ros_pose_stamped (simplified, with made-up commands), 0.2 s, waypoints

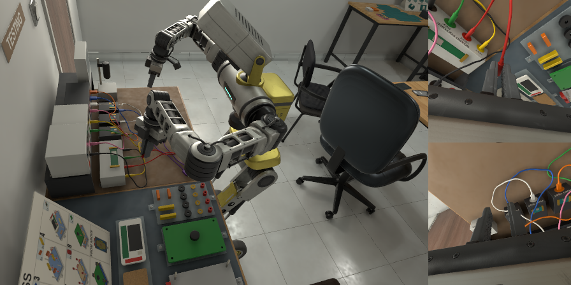R 350 -301 180, 25 -7 -97, 27 96 0, 27. L 429 93 150, 23 15 -96, -55 84 0, 9. Base. Camera 523 797 902, -32 -65 -69, -94 30 15
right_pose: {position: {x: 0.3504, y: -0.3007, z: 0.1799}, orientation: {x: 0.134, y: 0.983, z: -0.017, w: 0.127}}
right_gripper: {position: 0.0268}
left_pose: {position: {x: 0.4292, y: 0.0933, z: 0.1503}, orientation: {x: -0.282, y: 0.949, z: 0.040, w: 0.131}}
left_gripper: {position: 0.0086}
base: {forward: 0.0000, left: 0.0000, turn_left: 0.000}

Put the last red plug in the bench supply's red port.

left_pose: {position: {x: 0.4719, y: 0.0937, z: 0.1517}, orientation: {x: -0.167, y: 0.976, z: 0.023, w: 0.134}}
left_gripper: {position: 0.0000}
